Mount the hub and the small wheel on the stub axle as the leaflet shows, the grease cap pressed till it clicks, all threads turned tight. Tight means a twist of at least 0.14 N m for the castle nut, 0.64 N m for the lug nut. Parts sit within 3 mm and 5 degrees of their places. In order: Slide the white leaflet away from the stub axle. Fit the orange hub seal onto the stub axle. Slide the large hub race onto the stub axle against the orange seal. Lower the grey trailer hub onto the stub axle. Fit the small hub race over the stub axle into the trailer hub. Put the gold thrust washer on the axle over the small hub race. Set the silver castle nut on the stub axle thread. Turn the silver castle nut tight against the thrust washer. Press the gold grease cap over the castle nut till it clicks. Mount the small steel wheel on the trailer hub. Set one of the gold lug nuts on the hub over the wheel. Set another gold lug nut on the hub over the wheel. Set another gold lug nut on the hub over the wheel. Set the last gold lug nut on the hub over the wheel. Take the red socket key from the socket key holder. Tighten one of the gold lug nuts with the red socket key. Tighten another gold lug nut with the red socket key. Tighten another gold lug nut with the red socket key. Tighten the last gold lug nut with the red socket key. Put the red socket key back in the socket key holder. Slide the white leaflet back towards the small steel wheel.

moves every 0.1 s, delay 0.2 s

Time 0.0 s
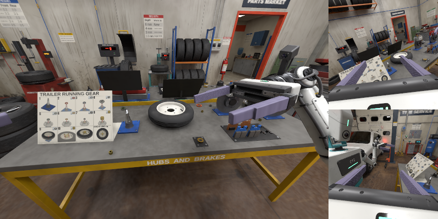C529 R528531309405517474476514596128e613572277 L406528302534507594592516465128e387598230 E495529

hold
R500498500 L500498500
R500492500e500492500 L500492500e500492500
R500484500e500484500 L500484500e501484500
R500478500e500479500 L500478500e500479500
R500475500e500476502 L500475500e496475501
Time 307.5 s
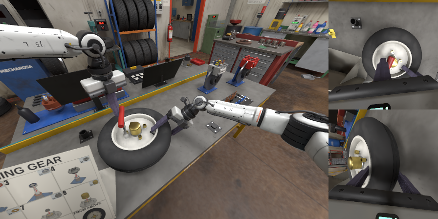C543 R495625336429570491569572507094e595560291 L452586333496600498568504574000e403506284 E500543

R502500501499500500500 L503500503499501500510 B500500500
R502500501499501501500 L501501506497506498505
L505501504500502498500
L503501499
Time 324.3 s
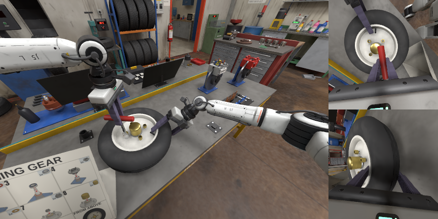C543 R494625335430571491571570509094e594558291 L455587324498600501494501400021e394515281 E500543

L500500500499522500500
L500500500499520500500
L500500500500512500500
L500500500500504500500
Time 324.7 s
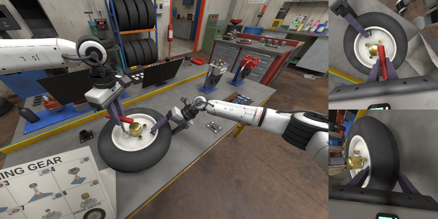C543 R494625335430571491571570509094e594558291 L455587325498600501464500407021e394517282 E500543

hold
hold
L500499500
L500498500500502500500
L500498500500512501500e501497500
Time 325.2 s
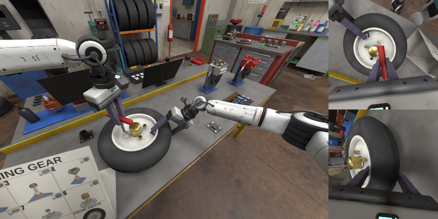C543 R494625335430571491571570509094e594558291 L455587325499600501461500408021e394517282 E500543

L500498500500523501500
L500499500499533501500
L499499500499540501500
L499499500499543501500e499502500
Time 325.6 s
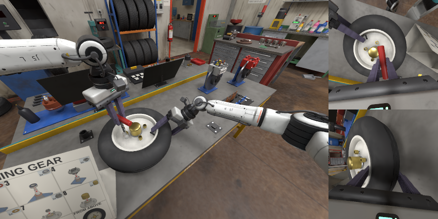C543 R494625335430571491571570509094e594558291 L455587324498600501440500420021e394517282 E500543

L499499500499544501500
L499499500500544501500
L499500500500543501500
L499500500500535501500
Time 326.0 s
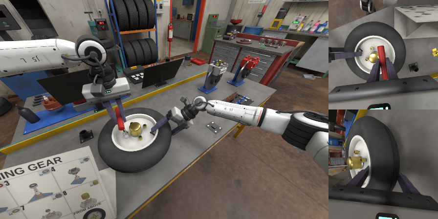C543 R494625335430571491571570509094e594558291 L455587325499600501406499466021e394518282 E500543

L500500500500525502500
L500500500500514502500
hold
hold
